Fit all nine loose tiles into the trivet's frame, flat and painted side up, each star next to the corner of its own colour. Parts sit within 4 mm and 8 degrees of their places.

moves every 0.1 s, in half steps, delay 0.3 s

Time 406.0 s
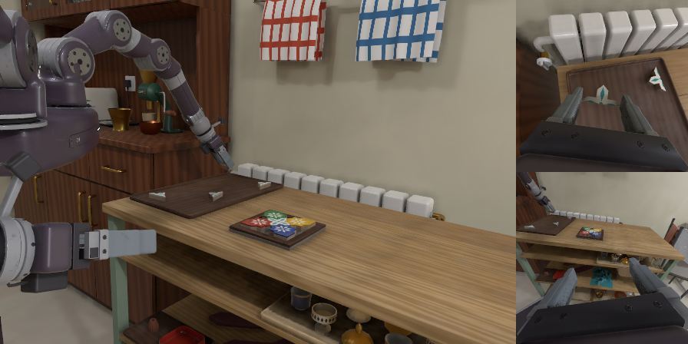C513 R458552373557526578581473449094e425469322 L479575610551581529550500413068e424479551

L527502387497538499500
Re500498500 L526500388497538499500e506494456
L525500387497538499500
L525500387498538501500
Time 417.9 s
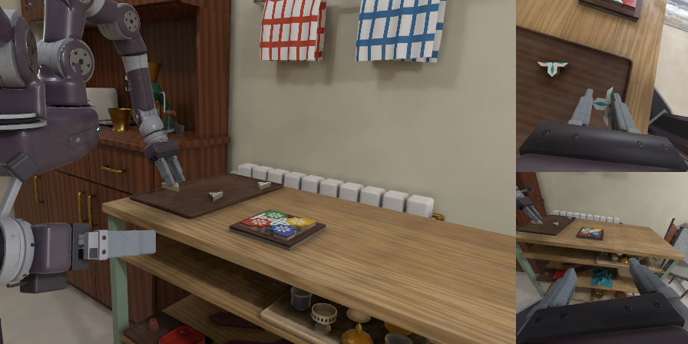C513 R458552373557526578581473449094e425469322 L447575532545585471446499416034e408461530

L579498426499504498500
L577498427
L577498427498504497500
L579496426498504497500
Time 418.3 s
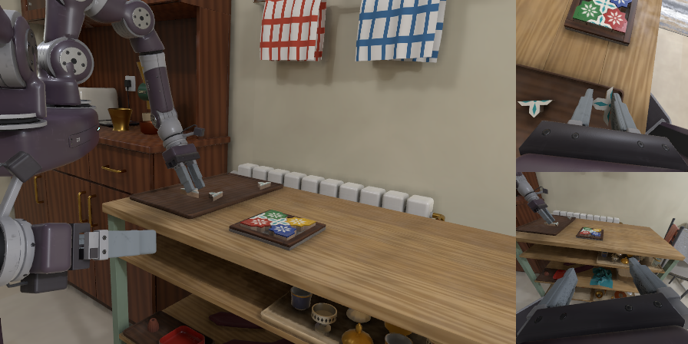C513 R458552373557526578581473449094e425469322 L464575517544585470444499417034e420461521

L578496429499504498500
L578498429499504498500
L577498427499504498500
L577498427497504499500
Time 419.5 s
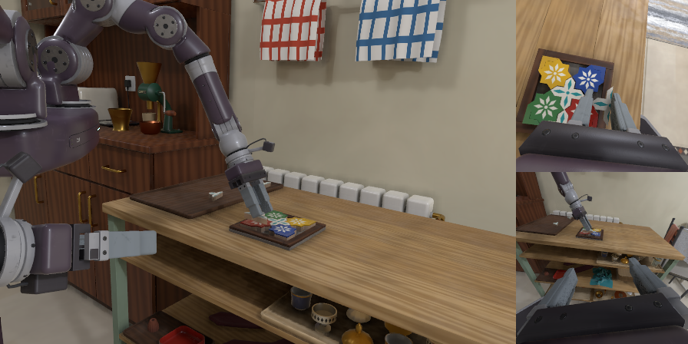C513 R458552373557526578581473449094e425469322 L509578475541585466438499421034e448469494

hold
hold
hold
hold
L498498504
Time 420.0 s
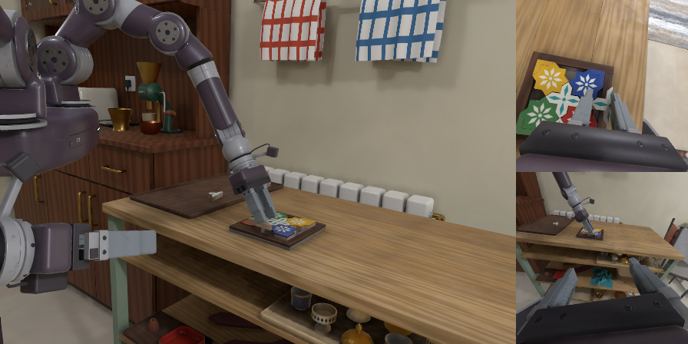C513 R458552373557526578581473449094e425469322 L511580474542584466439499421034e450472492

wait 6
L497508502
L498516504
L498518504
L500512504502500499500
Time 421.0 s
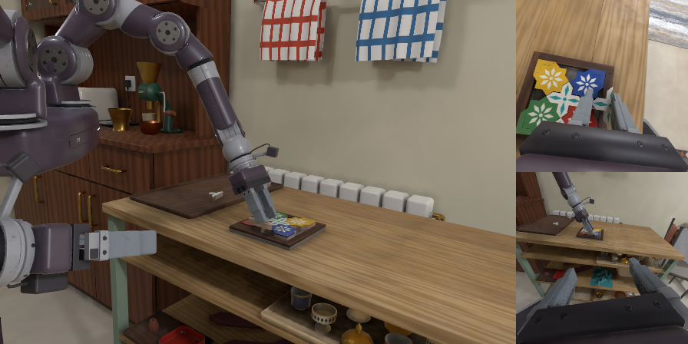C513 R458552373557526578581473449094e425469322 L511580474542584466439499421034e450472493

L502506508
L503502510
L505500511
L506498510
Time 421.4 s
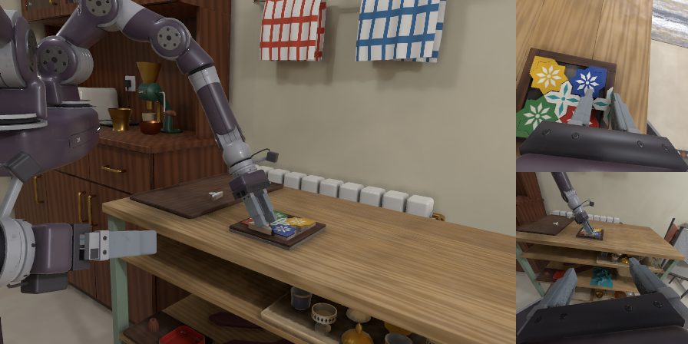C513 R458552373557526578581473449094e425469322 L511584475542584466438499421034e450475493

L505498509
L502500508
hold
hold
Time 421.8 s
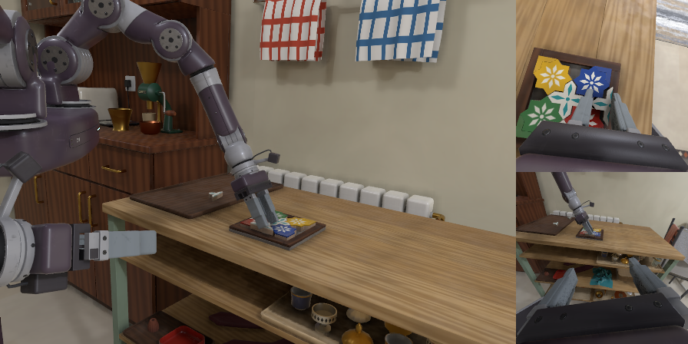C513 R458552373557526578581473449094e425469322 L512584476542584467438500421034e451476494

hold
L498500501500500500540
L498500501500500500540
L498498501500500500540
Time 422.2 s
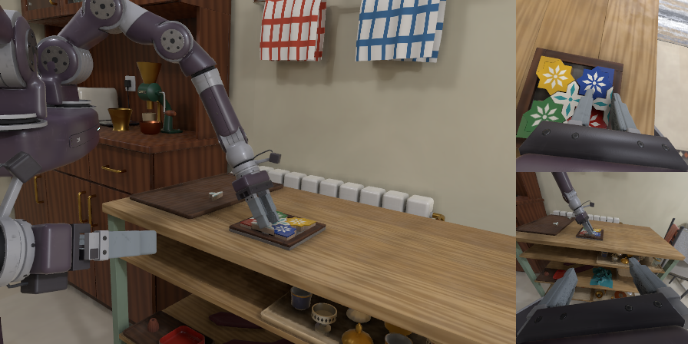C513 R458552373557526578581473449094e425469322 L513585477542584467438500421034e452476494

L498498501500500500522
hold
hold
hold
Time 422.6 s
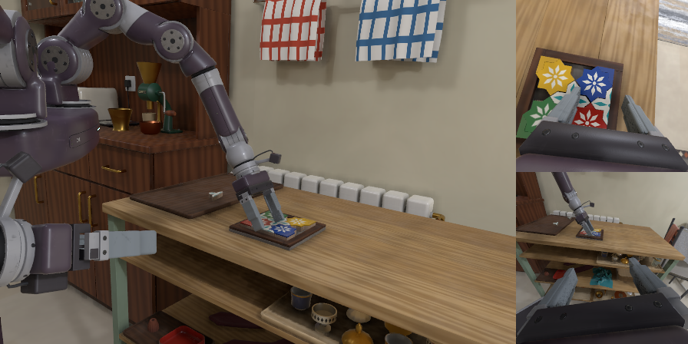C513 R458552373557526578581473449094e425469322 L513585477542584467438500421088e452477494

hold
L497482502
L495466508
L486458527499498498500
L473460552499494498500
L459474579498492501500
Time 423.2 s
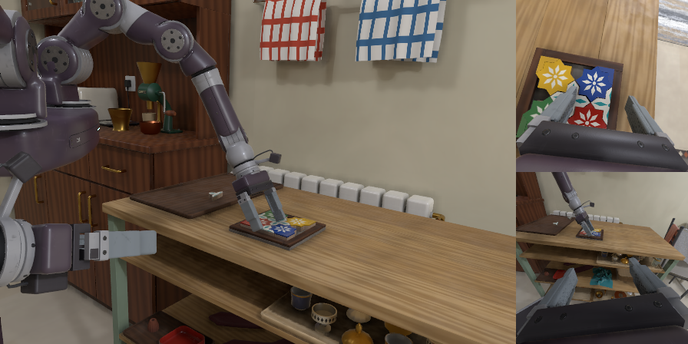C513 R458552373557526578581473449094e425469322 L513584477542584467438500421089e452476494

L451490596498492501500
L447500605500490500500
L445502606500490500500
L445502606500490500500
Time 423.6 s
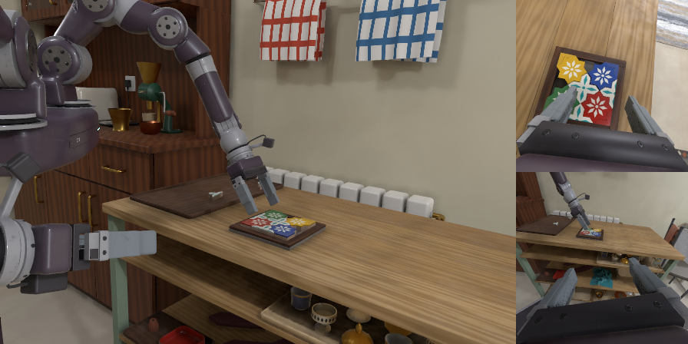C513 R458552373557526578581473449094e425469322 L508576487544584468441500419089e447468500

L445502606500490500500
L445502606500490500500
L445502606502490499500
L443502607502488499500
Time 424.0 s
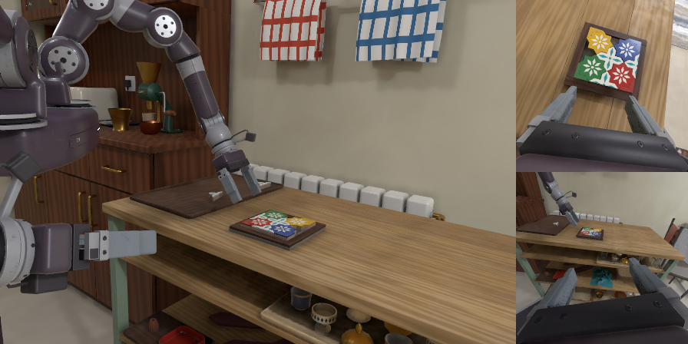C513 R458552373557526578581473449094e425469322 L497576508546583470447499415089e440466513

L445502606500488500500
L449506601500490500500
L455510591500492500500
L464516571500494500500
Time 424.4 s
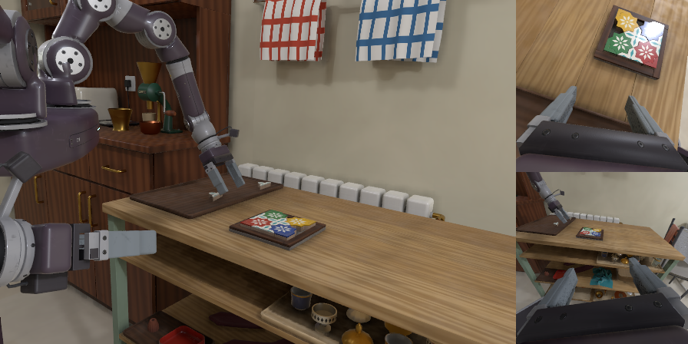C513 R458552373557526578581473449094e425469322 L486576529550583474453500412089e433466525

L474522549
L485520525
L495510510
hold
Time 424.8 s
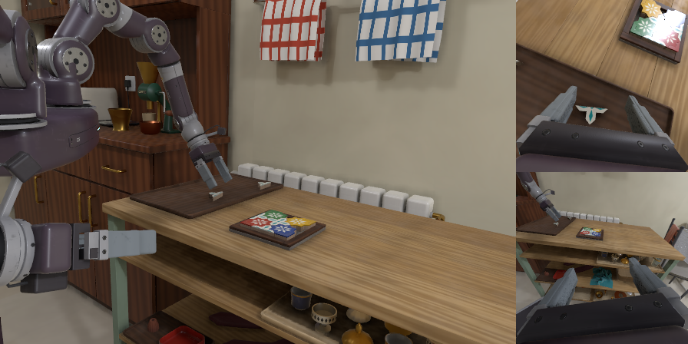C513 R458552373557526578581473449094e425469322 L477578548552582476459499409089e426469537

L498500501
L498500501
hold
hold
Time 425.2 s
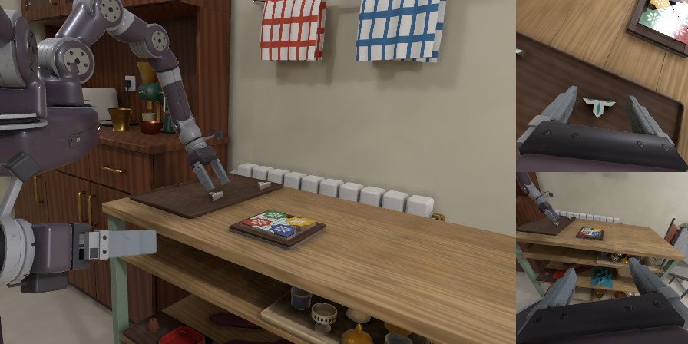C513 R458552373557526578581473449094e425469322 L476581551552582476459499409089e426472539

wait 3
L504508500500498500500
L510518497500496500500
L510524497502496499500
L506524499502496499500
L503518501
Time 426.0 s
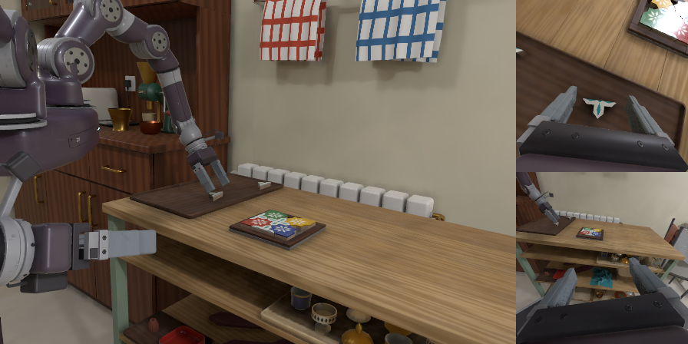C513 R458552373557526578581473449094e425469322 L476582551552582477460499408089e426473539

L498510501
L498504501
hold
hold
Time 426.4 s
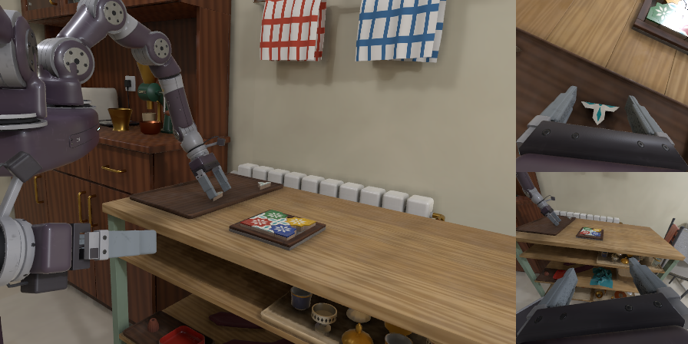C513 R458552373557526578581473449094e425469322 L478587550552582478462500408089e427477539

hold
L498498501500500500469
hold
hold
hold
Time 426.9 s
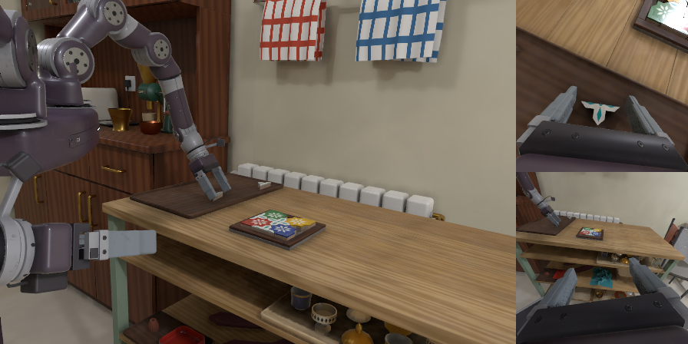C513 R458552373557526578581473449094e425469322 L478587550552582478462500408089e427478539

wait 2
L500488500
L501474497500498500500
L507452493500494500500
L518440487500488500500
L535450476499478503500
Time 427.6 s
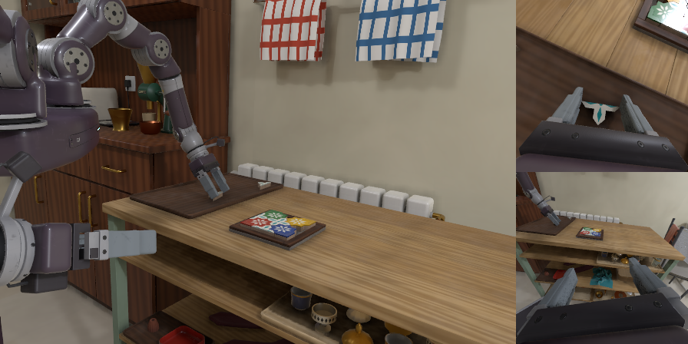C513 R458552373557526578581473449094e425469322 L478586551552582479462500408068e427477539

L547472466499470503500
L553490461500464504500
L556496461501462506500
L555498459501462506500
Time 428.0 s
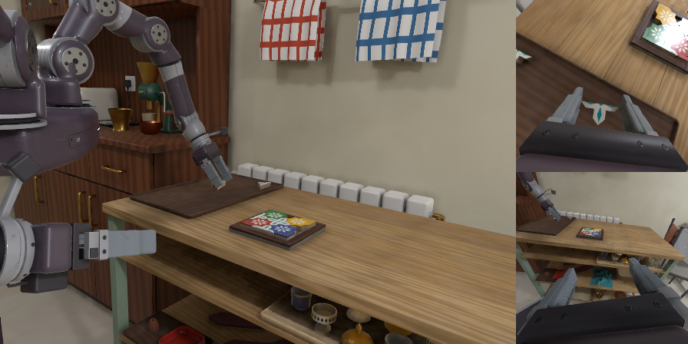C513 R458552373557526578581473449094e425469322 L482576548553583484471500404068e428467533

L552500459501462506500
L552498459500462504500
L552498459499464505500
L555498459499462503500
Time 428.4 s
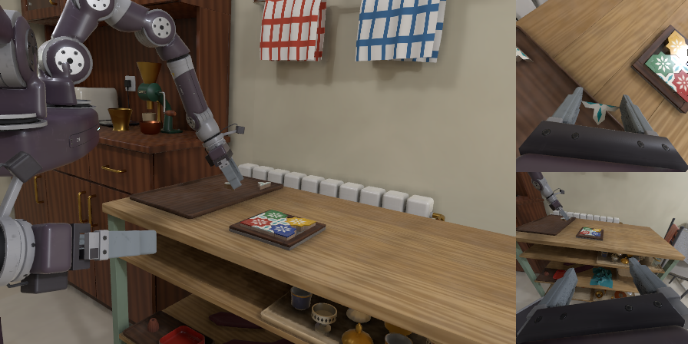C513 R458552373557526578581473449094e425469322 L493576540552586499497500400068e434466521

L555498459500462500500
L554498458501462497500
L555496459502462496500
L553498461503462493500
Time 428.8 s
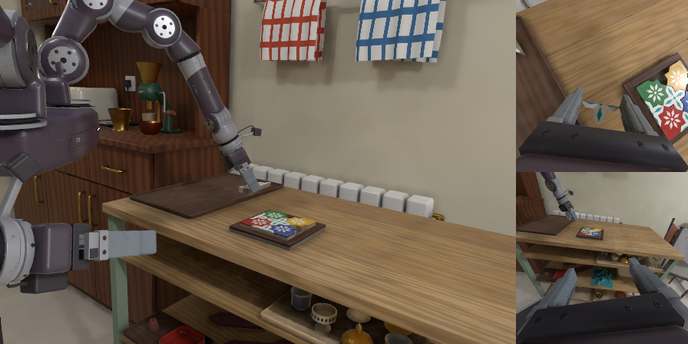C513 R458552373557526578581473449094e425469322 L504576531546588513525501403068e441467510

L553496461505464492500
L553498461505464492500
L554498462505464492500
L552502462505464492500
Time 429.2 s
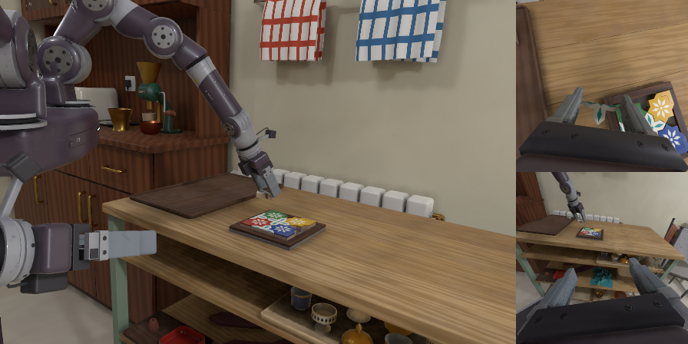C513 R458552373557526578581473449094e425469322 L516576522542587526551502414068e444475499

L547506462504468495500
L540514469502478496500
L530522477501488497500
L518518487
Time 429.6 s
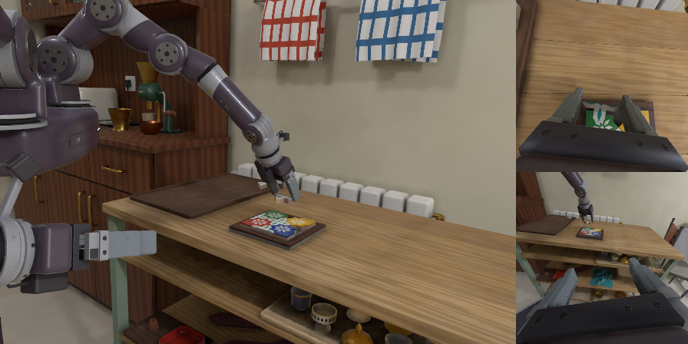C513 R458552373557526578581473449094e425469322 L527576514537584540572502430068e451485490

L505510497
hold
hold
hold
